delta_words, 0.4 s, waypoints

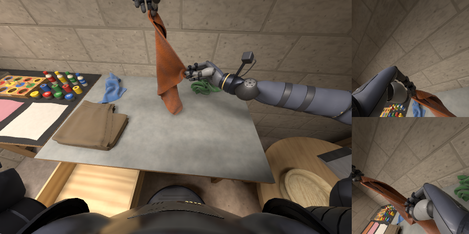R 47 259 423, -99 14 7, 6 -6 100, 0, tips 14 41 124, 23 52 126, 4 48 126, -12 47 122, -28 50 110. L -64 78 450, -15 87 48, 25 50 -83, 0, tips 14 -40 125, 21 -51 126, 7 -54 127, -12 -47 122, -28 -49 109. Base. Head 0 53. Camera 1366, 0 80 61, 100 0 0

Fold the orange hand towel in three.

R right 34 up 18 away 2 tipaway 6 ccw 3 tipright 17 open 1t506533482i496480490m501488494l500500500 L right 7 down 5 away 1 cw 5t505465482i497521490m498513493r500499500l500500500 B500500500 E500500
